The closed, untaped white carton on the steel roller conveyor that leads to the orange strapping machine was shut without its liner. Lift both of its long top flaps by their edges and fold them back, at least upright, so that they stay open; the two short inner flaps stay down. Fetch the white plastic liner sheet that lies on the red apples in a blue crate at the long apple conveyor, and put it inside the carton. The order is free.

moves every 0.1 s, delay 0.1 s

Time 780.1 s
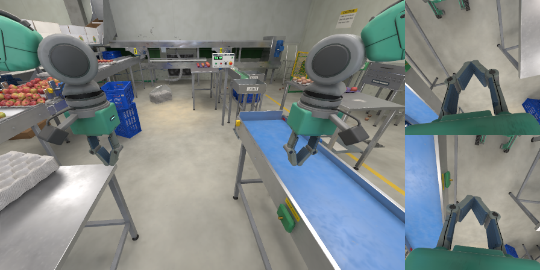C531 R559560323500600500400500499000e607467261 L449560322500600500400500500000e385483268 E500531

B565501506
B568501507
B570501507
B573501507
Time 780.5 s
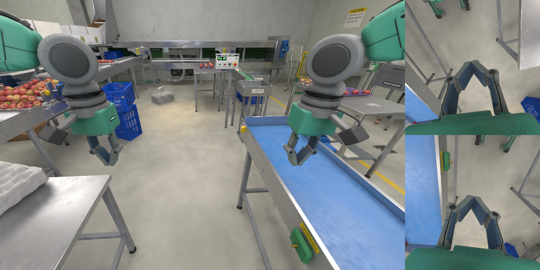C531 R559560323500600500400500499000e607467260 L449560322500600500400500500000e385483267 E500531

B575501507
B577501507
B578501507
B579501507
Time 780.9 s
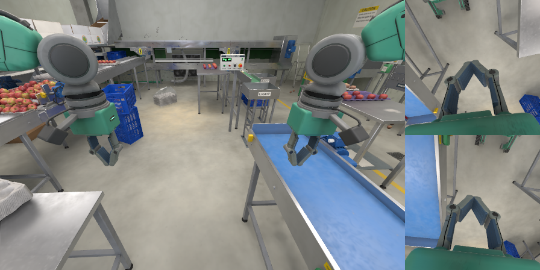C531 R559560323500600500400500499000e607467260 L449560322500600500400500500000e385483267 E500531

B580501508
B580501508
B580501507
B579501507
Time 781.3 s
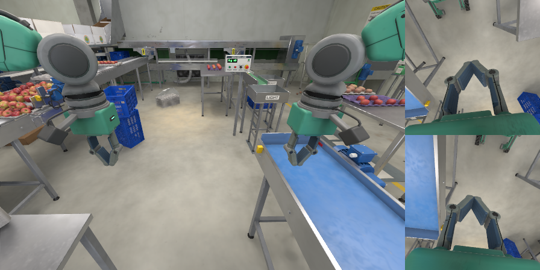C531 R559560323500600500400500499000e607467259 L449560322500600500400500500000e385483267 E500531

B578501507
B577501507
B575501507
B574501507
